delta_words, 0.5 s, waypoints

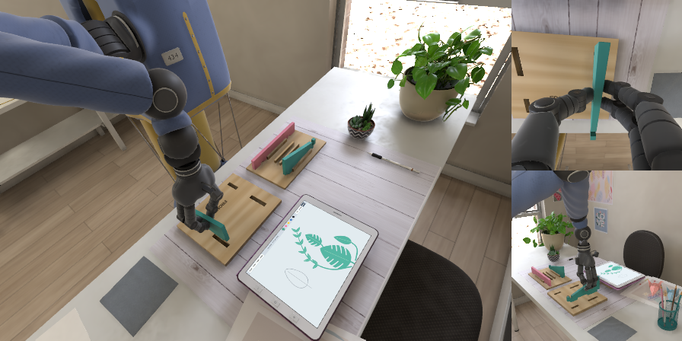R -209 594 405, -4 100 -4, -63 -6 -77, 6, tips 0 -14 176, 15 14 178, -15 14 178. Base. Camera 698, -9 72 68, 99 12 0

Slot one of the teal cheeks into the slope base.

R left 2 down 20 near 3 tipaway 0 close 6t500526486i500479491m500480491 B500500500
